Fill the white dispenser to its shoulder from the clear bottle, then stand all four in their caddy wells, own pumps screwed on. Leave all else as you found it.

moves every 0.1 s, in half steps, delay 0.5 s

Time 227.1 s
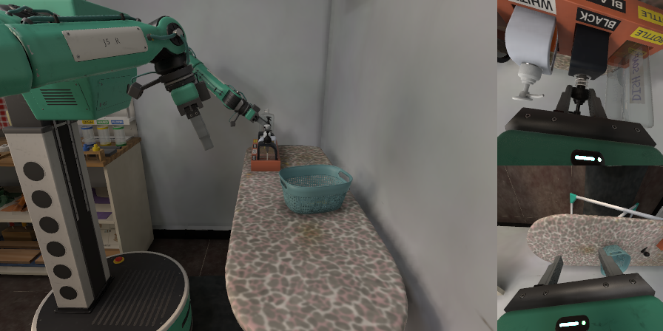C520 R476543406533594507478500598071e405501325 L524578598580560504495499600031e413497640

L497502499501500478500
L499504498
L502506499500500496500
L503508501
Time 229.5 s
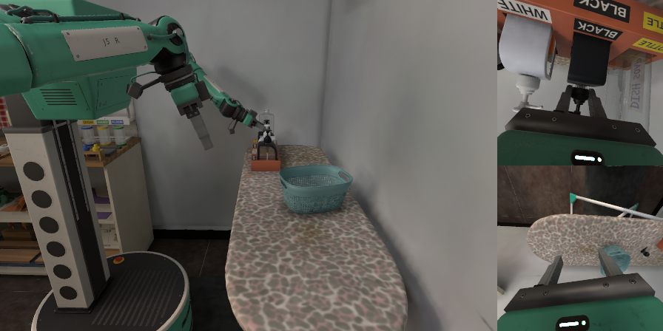C520 R475543406533594507478500598071e405501325 L523581598587549504495499600031e412501640

L474478500498498501500
L461468498495496503500
L461460498486490508500
L474458500474482516500
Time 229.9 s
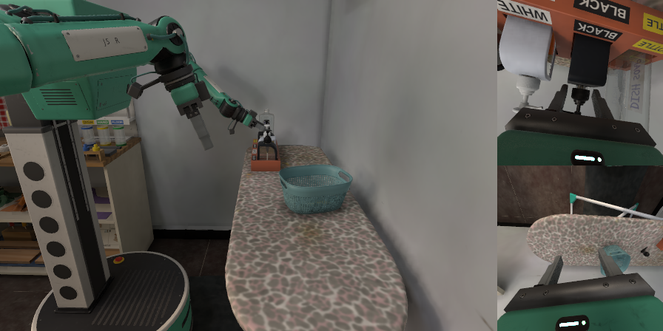C520 R475543406533594507478500598071e405501325 L523581598587549504496499600048e412501640

L489462497461476521500
L501470497456470524500
L506476499456464527500
L507482500457460529500
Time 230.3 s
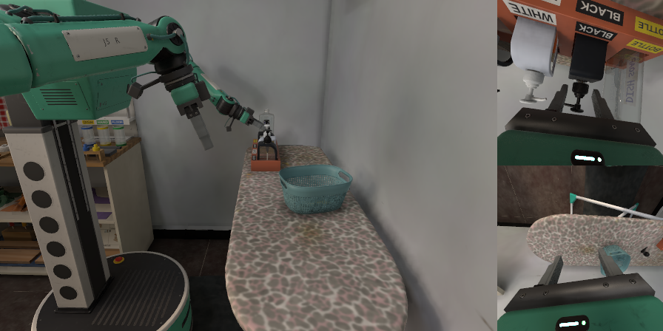C520 R475543406533594507478500598071e405501325 L517577597586551505493502600048e405498642

L507486500458456531500
L509488499460454531500
L508492498464454529500e540492489
L509494499467452530500
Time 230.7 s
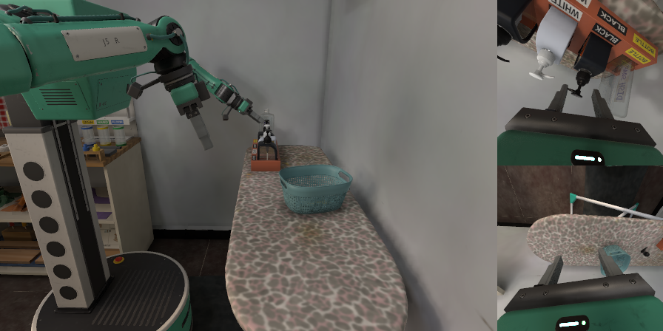C520 R475543406533594507478500598071e405501325 L515570597576565504473526593048e404495643

L507494500469450530500
L506496499471448529500
L507496500476446529500
L507498500478446530500
